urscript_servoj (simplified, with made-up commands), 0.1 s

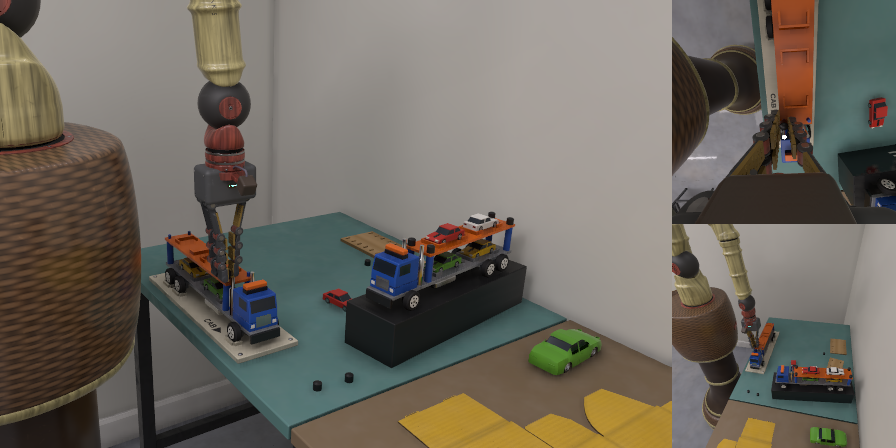R joints 22 3 68 103 4 5 -103, 329 -117 120, 1 0 -100, 97 -22 1, 12. Torso joints 399. Base. Camera -354 -944 573, 72 62 -33, 66 -75 4
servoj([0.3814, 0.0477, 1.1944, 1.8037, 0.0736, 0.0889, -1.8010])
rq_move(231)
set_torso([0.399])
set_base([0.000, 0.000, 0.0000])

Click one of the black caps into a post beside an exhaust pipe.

servoj([0.3844, 0.0543, 1.1977, 1.7982, 0.0709, 0.0847, -1.8015])
rq_move(242)
set_base([0.000, 0.000, 0.0001])
